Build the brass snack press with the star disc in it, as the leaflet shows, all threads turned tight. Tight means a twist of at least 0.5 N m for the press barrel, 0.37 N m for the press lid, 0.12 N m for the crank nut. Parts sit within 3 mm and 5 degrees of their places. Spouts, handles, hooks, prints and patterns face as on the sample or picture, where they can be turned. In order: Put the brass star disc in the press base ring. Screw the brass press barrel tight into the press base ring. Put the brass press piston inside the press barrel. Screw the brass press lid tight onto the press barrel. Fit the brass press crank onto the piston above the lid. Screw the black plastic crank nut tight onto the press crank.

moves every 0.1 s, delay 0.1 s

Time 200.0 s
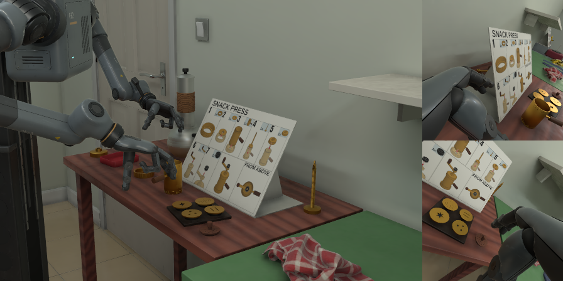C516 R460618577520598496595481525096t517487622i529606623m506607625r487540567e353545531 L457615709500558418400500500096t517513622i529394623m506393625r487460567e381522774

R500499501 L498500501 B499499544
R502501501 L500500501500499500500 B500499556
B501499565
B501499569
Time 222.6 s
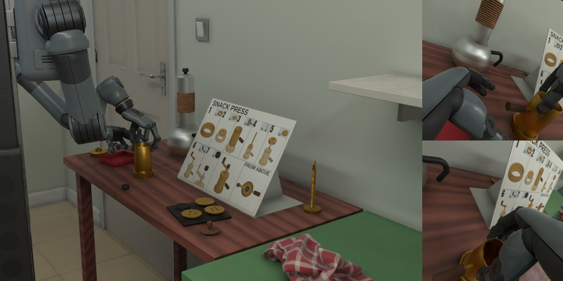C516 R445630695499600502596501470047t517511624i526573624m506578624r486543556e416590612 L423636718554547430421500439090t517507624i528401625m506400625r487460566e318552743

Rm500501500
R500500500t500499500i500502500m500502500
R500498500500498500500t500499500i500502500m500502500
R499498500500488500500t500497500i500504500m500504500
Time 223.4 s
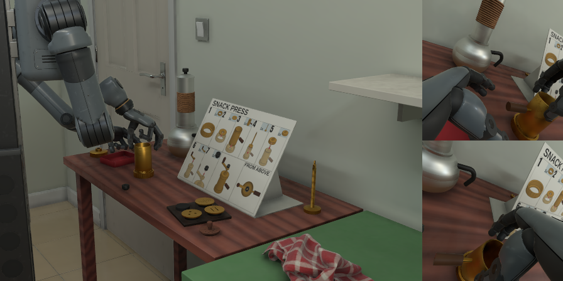C516 R444630695498600500599502513068t517503624i527587625m506589624r487540561e422590604 L423636719554547430421500439090t517507624i528401625m506400625r487460566e318552743

R497500499500447501500t500501500r500500504e547479462
R497500499500446501500
R497500499500446500500r500500501
R497500498501446500500e552460484
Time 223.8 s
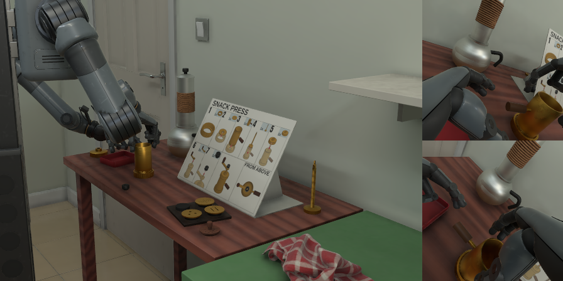C516 R443630695498600498561503580069t517504624i527589625m506589624r487540566e442582588 L423636719554547430421500439090t517507624i528401625m506400625r487460566e318552743

R498499498500446501500
R500499498500446501500
R500499498500447501500
R500500498500454501500
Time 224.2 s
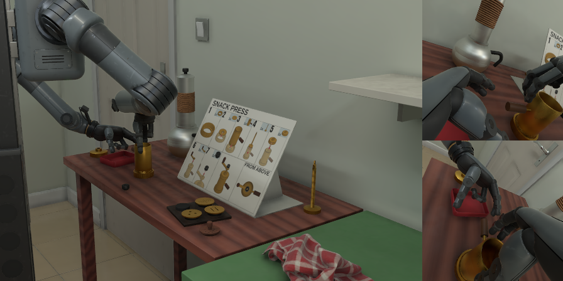C516 R443629694500600497486503599069t517504624i527589625m506589624r487540566e464563586 L424636718554547430421500439090t517507624i528401625m506400625r487460566e318552743

R501499498500461501500
R502500498500464501500
R503500499500464500500
R502499500500463500500e502488533
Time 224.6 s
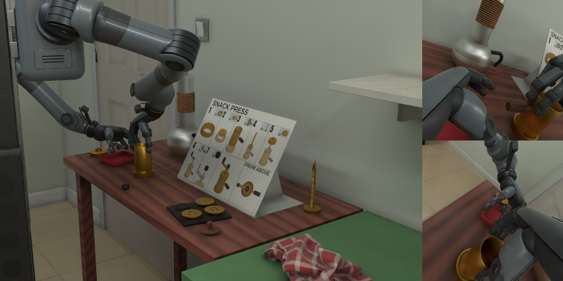C516 R444629694502600498433502574069t517504624i527589625m506589624r487540566e479538601 L423636719554547430421500439090t517507624i528401625m506400625r487460566e318552743

R500499500499460501500
R500499499499453501500
R500499499500448501500
R500499500499446501500e487506544
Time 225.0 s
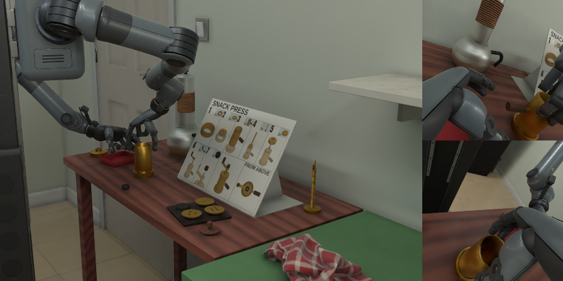C516 R444628694502600499402502520069t517504624i527589625m506589624r487540566e479537614 L423636719554547430421500439090t517507624i528401625m506400625r487460566e318552743

R500500501499446500500
R500500501499446500500e482499545
R501499501499446500500
R501499500499446500500
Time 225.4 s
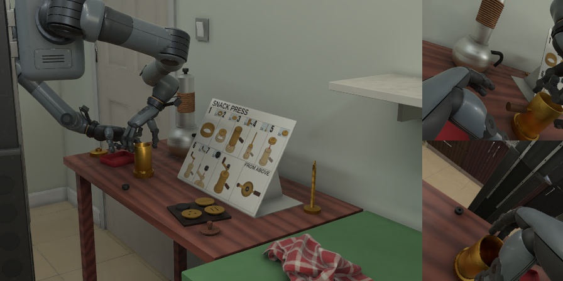C516 R444628694501600501417501444069t517504624i527589625m506589624r487540566e473539632 L423636719554547430421500439090t517507624i528401625m506400625r487460566e318552743

R500500500499446500500e482493533
R500500501499446499500e484495526
R501499502500446499500e488510510
R499499502500446499500e492524495
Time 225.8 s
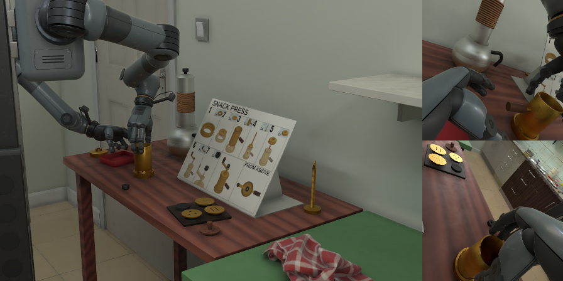C516 R444628694500600501492501400069t517504624i527589625m506589624r487540566e464539645 L423636719554547430421500439090t517507624i528401625m506400625r487460566e318552743

R499499501500450499500e495519494
R499499501500459499500
R499500501500470499500
R499501501500484499500
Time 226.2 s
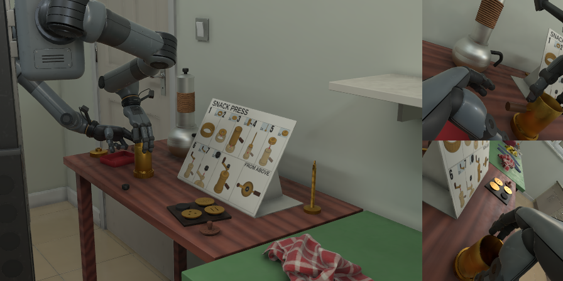C516 R444628694500600500547500412069t517504624i527589625m506589624r487540566e463543644 L423636718554547430421500439090t517507624i528401625m506400625r487460566e318552743

hold
hold
hold
R500502498t500504500i500496500m500496500
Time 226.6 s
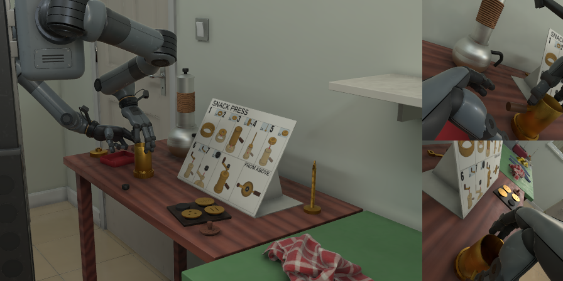C516 R444628695501600500555500416069t517504624i527589625m506589624r487540566e464541645 L423636719554547430421500439090t517507624i528401625m506400625r487460566e318552743

R499504498t500505500i500495500m500495500
R499503498t500505500i500495500m500495500
Rt500505500i500495500m500495500
Rt500505500i500495500m500495500
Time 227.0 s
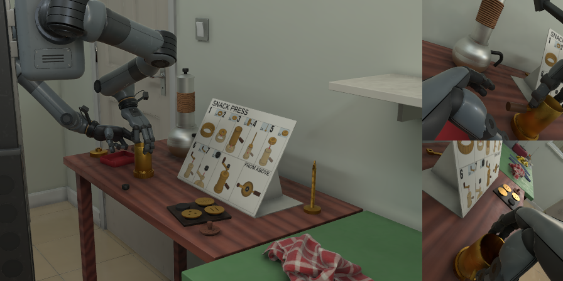C516 R444629694501600500554500416059t517509624i527584625m506584624r487540566e464542644 L423636719554547430421500439090t517507624i528401625m506400625r487460566e318552743

Rt500504500i500495500m500495500
Rt500499500i500501500m500495500
R500500500500502500500t500501500i500499500m500499500e500505498
R500500501500512500500t501514499i500493500m500495499r500500499e497513495
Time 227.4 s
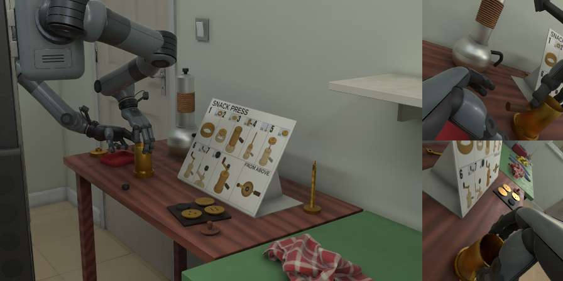C516 R444629694501600500554500416054t517510624i527582625m506580625r487540566e464542644 L423636719554547430421500439090t517507624i528401625m506400625r487460566e318552743

R500501501500525501500t502527495i499487498m500489497r500500497
R500502500500539501500t503535492i499483497m500484495
R500503499500548500500r500500497e498511495
R500503499499553500500t504535492i498481497m500482496r500500497e503501496
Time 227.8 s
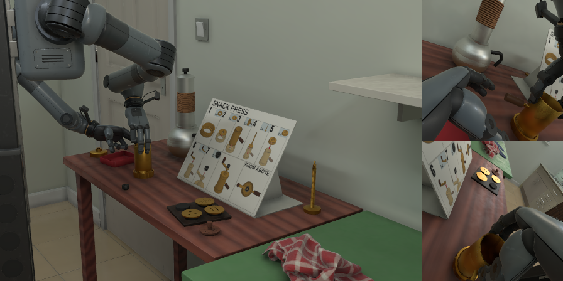C516 R444629694500600500514500401049t515514623i527580624m506579624r487540564e462548642 L423636719554547430421500439090t517507624i528401625m506400625r487460566e318552743

R500503499500554500500r500500497
R500504499500554500500t505535491r500500497e509508479
R499504499500554501500e511511472
R499504500500554501500t506535491r500501497e511512465
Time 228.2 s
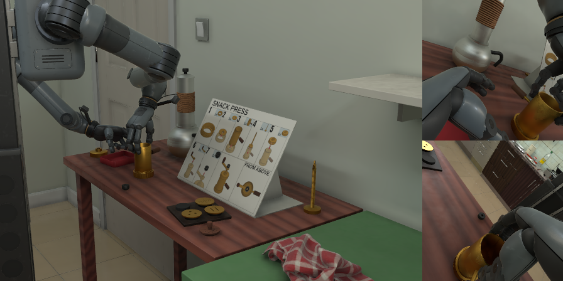C516 R444629694501600500439500421049t515513623i527579624m506579624r487541560e465550637 L423636719554547430421500439090t517507624i528401625m506400625r487460566e318552743

R499504500500555501500e509516458
R499504500500555500500e505519452
R499504499500554500500r500501499
R499504499500554500500
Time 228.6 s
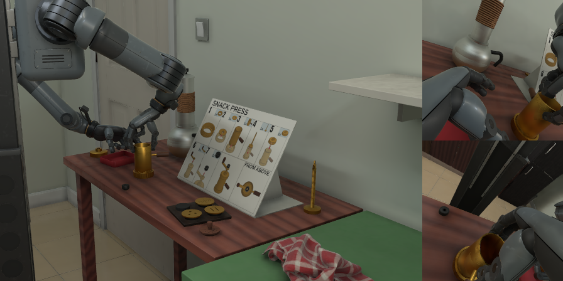C516 R444630694501600499401501489049t517513623i526579624m506578624r487542557e469556620 L423636719554547430421500439090t517507624i528401625m506400625r487460566e318552743

R499504500500554500500
R499504500501554500500
R499504499501554500500
R499504500501554500500
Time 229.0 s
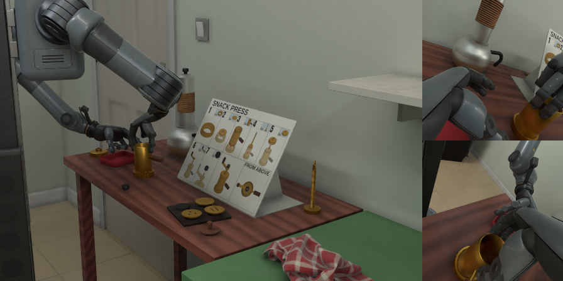C516 R444630694501600499422502563049t517513623i526579624m506578624r486542557e467562598 L423636718554547430421500439090t517507624i528401625m506400625r487460566e318552744

R499504500501554500500e458535462
R498504500501554500500e442543471
R498504500500554500500e430545483
R499504501500554500500e424541496
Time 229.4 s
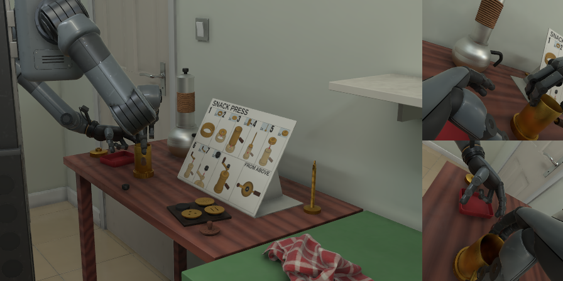C516 R444631693500600498490502600049t517513623i526579625m506578624r486542557e451575583 L423636718554547430421500439090t517507624i528401625m506400625r487460566e318552744

R499504501500555499500e423534508
R499504501500555499500e427526519
R499504501500554499500e434518528
R499504501499554499500e450511534
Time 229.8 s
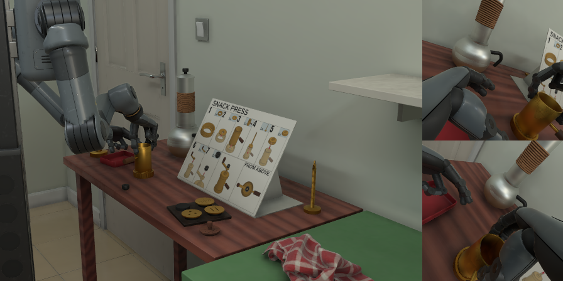C516 R443631693499600499564502576049t516513623i526579625m506578624r486542557e420589585 L423636718554547430421500439090t517507624i528401625m506400625r487460566e318552744

R499504501499553499500e460505539
R499504501500544499500e468502537
R499503501500533500500e477500530
R499503501500518500500
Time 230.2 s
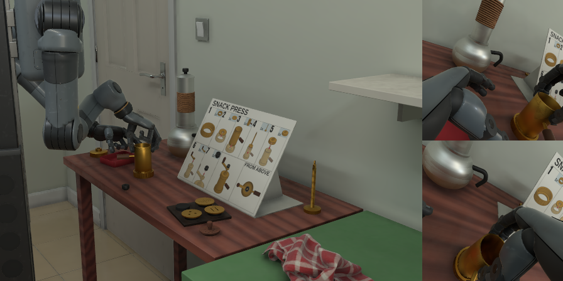C516 R443631693500600499599501513049t516513623i526579625m506578624r486542557e400592603 L423636719554547430421500439090t517507624i528401625m506400625r487460566e318552743

hold
R499503501499501500500
hold
hold
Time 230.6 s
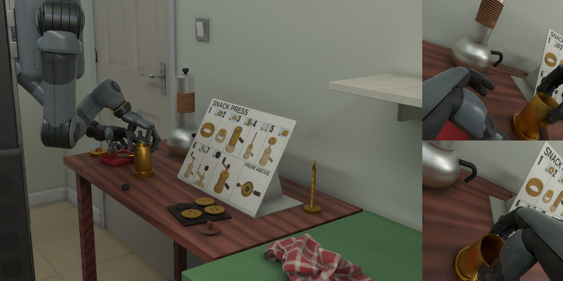C516 R443631693500600498600501506049t516513623i526579625m506578624r486542557e399592605 L423636718554547430421500439090t517507624i528401625m506400625r487460566e318552743

R499501501t504527495i499487498m500488497
R499499501t501509499i500496499m500496499
Rt500499500i500501500m500501500
Rt500499500
R500497501t500498500i500501500m500501500
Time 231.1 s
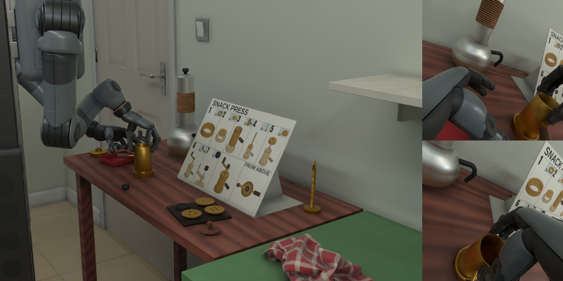C516 R443631693499600498600501507052t516512623i527581624m506580625r486542557e399592605 L424636719554547430421500439090t517507624i528401625m506400625r487460566e318552743

R500496501501497500500t500498500i500502500m500501500
R500497501501488500500t500494500i500505500m500505500r500499501
R500499500500476500500t501492500i501509500m500511500r500499505
R501500499500462500500t501495500i501506500m500509500r500498506
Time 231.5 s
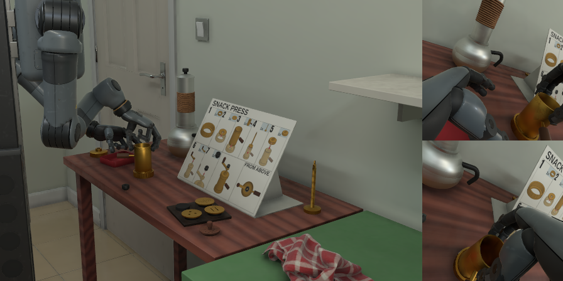C516 R442630693499600498599501514058t516508623i527584625m506582625r487542557e400592603 L423636719554547430421500439090t517507624i528401625m506400625r487460566e318552743

R501500499500452500500m500504500r500499506e540496459
R500499500500447500500m500499500r500499505
R500500500501446500500
R500500500501446501500t500501500r500500502e565479474
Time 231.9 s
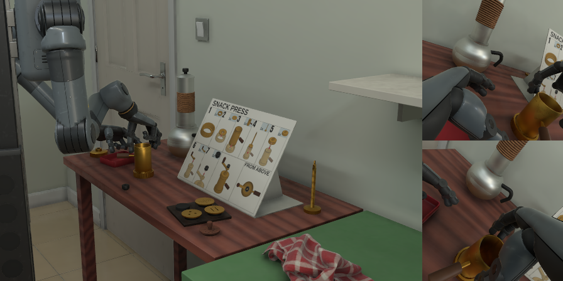C516 R443630693500600497570502571070t517503623i527590625m506590625r487540565e415590588 L423636719554547430421500439090t517507624i528401625m506400625r487460566e318552743

R500499500500447501500
R500499500500447501500
R501500500500446501500
R501500500500446501500
